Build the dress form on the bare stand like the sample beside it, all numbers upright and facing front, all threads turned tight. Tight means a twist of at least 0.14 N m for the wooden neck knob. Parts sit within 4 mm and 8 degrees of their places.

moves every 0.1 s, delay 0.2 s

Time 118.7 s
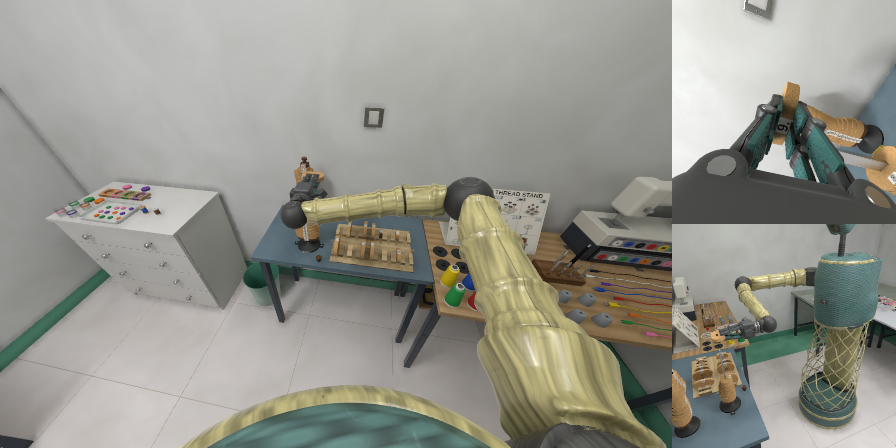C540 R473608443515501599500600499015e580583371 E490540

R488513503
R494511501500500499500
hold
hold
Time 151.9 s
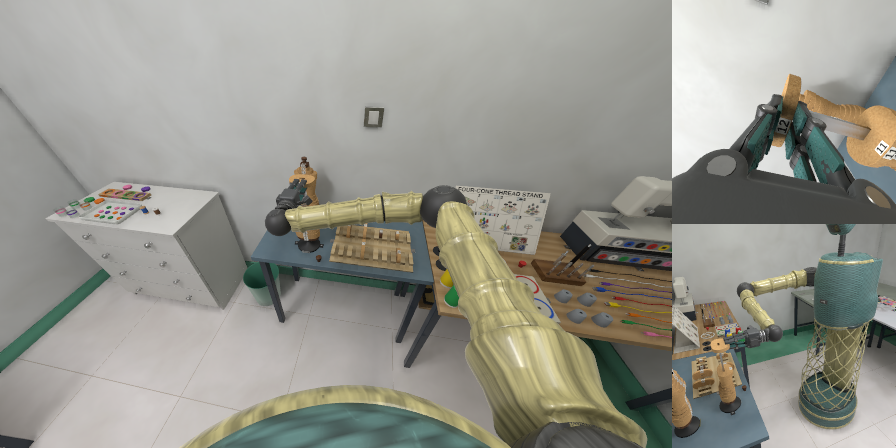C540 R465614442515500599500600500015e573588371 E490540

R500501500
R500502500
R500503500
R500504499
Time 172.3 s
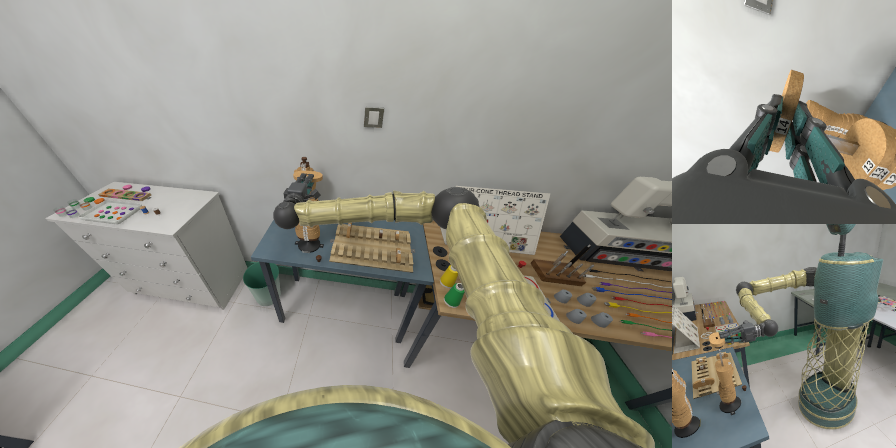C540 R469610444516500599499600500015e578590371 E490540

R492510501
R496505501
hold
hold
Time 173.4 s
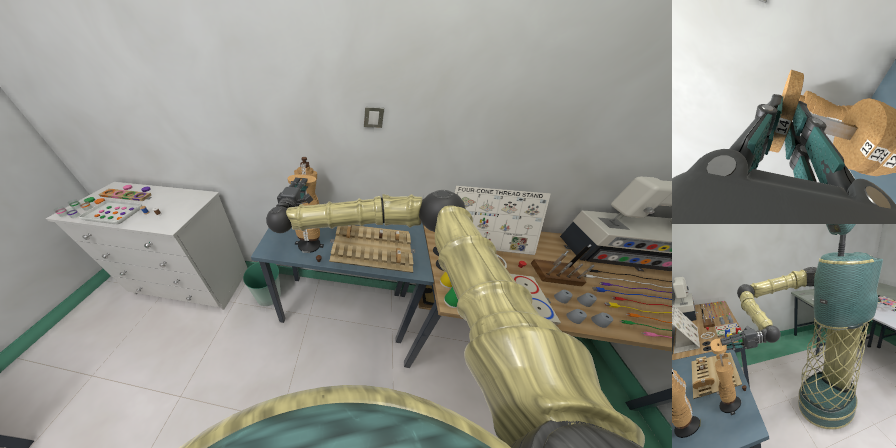C540 R465614445516500599500600500015e574592371 E490540

R500505500
R499506500
R499505500
R500505499
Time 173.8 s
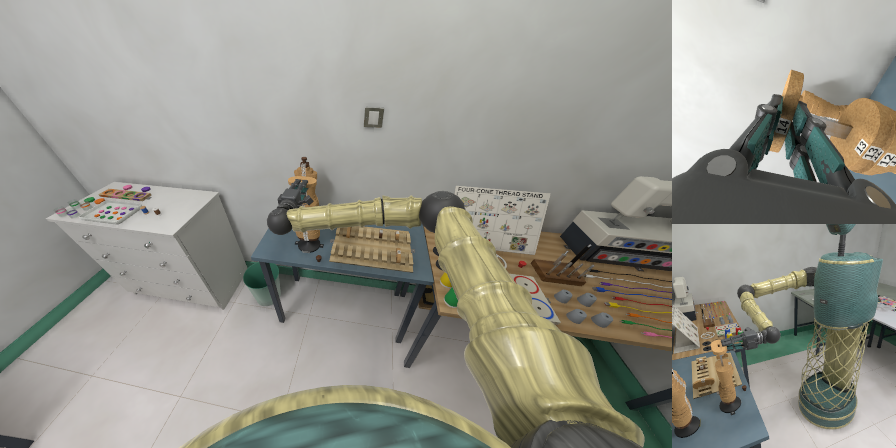C540 R466616445516500599499600500015e573593371 E490540

R500505499
R500506499
R499505500
R499503500
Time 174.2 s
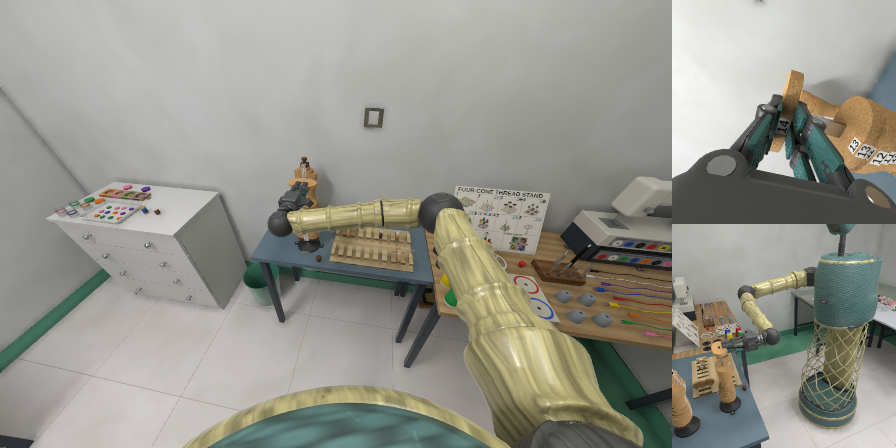C540 R465619445516500599500600500015e573594371 E490540

hold
hold
R500507500
R500516500
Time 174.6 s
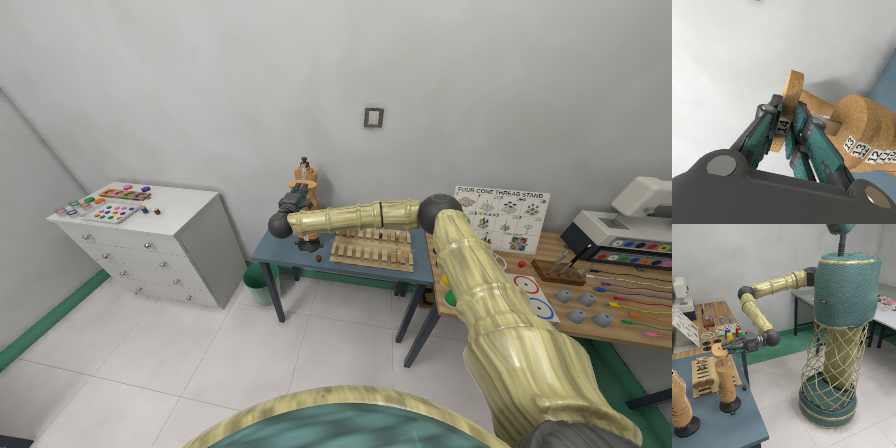C540 R465620445516500599500600500015e573594371 E490540

R500524500
R500527500e496517498
R500523499e497515498
R500516499500500500510e498508499
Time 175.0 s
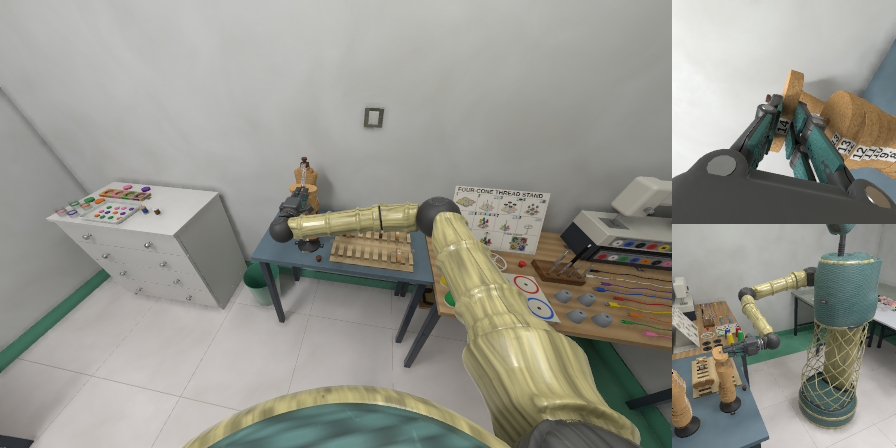C540 R465628445516500599500600500015e572599370 E490540

R500507500500500500507e500504499
hold
hold
hold
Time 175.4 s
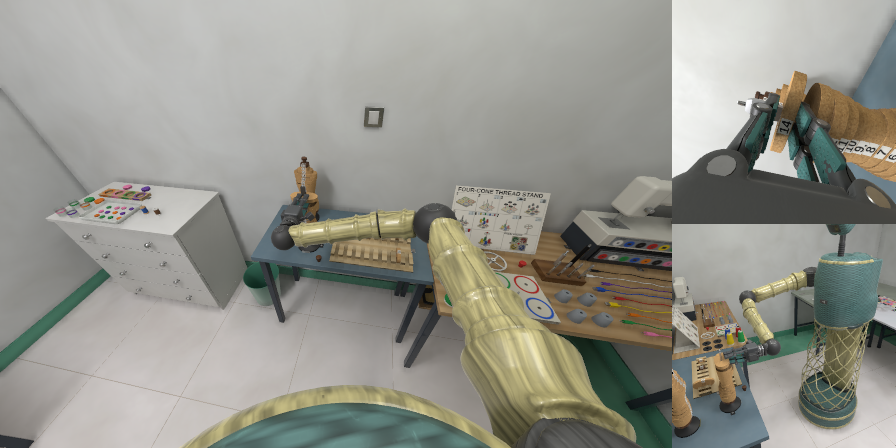C540 R465634445516500599499600500022e571602370 E490540

hold
R498502490
R498503479
R510498472499499499500
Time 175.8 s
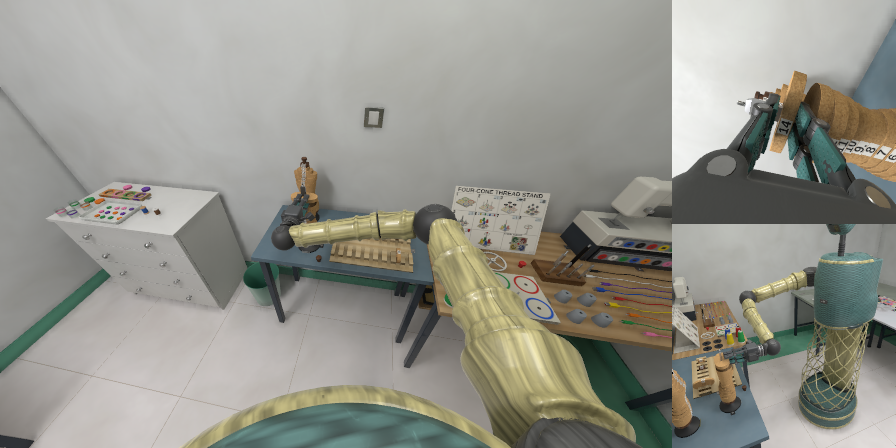C540 R465634444516500599499600500022e571602370 E490540

R525493471497498498506
R541495483492495494500e553486492
R549501499486491490500
R547506510481488488500
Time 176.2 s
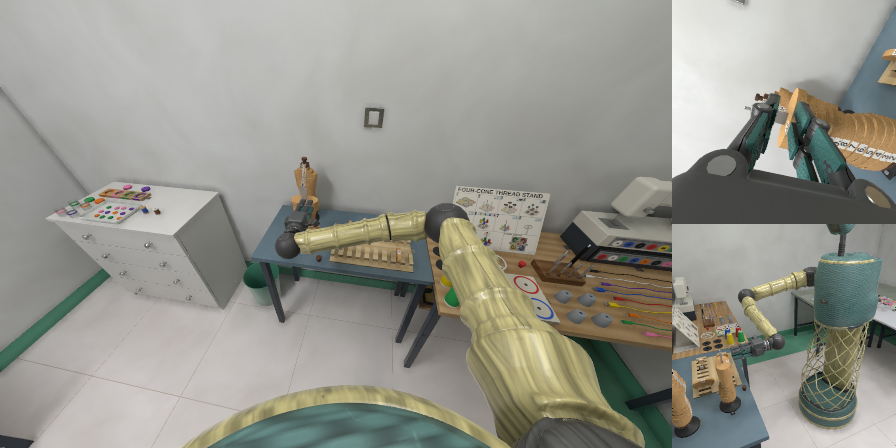C540 R475633433512506599504600494029e585599368 E490540

R540510513478486487500
R533512515477485486500e548471483
R530514517477485486500
R528517519476484486500
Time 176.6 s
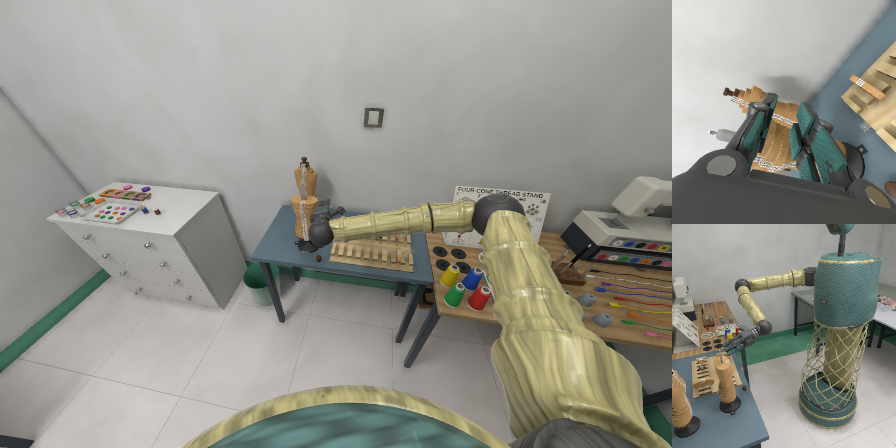C540 R493637439496534594528590468028e610586361 E490540

R525518519477483487500
R522518518477483488500
R520518518478483489500e502476498
R516517517480483489500e496481501
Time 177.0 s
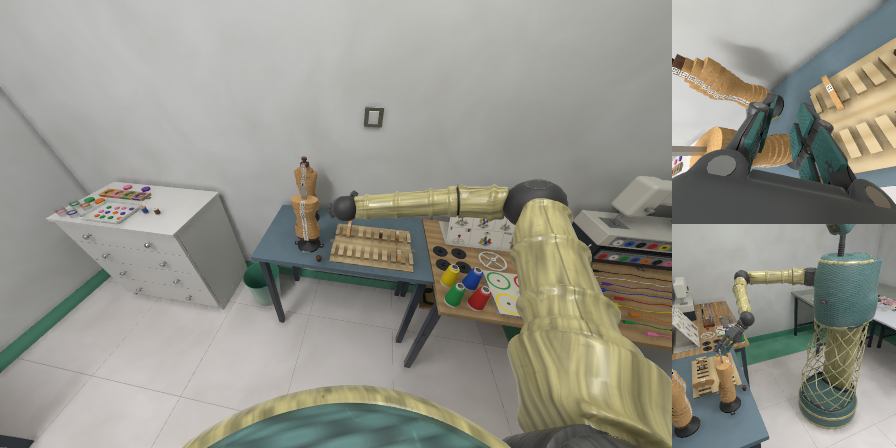C540 R504646447485566574555567451028e618573357 E490540

R515518516481484489500e489488505
R514517516482484490500
R512518516482484490500
R511520516482483489500
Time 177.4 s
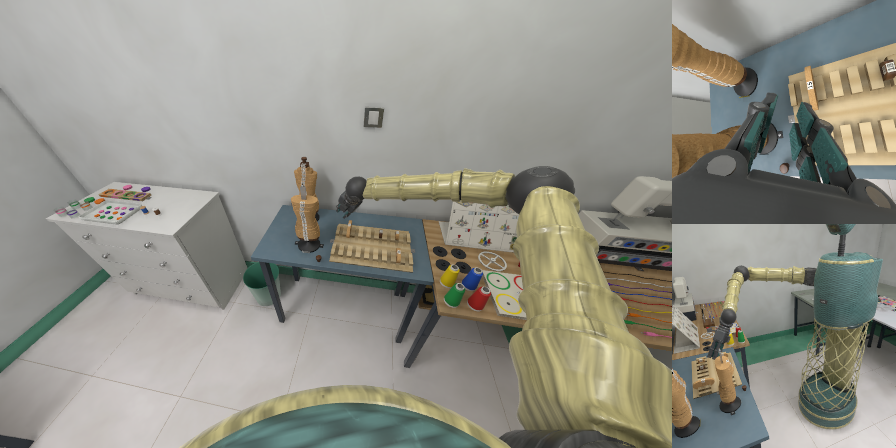C540 R512654455482586548577542452028e614568359 E490540

R511523517482482488500
R511526520481481487500
R509529522482481488500
R506534524486484490500
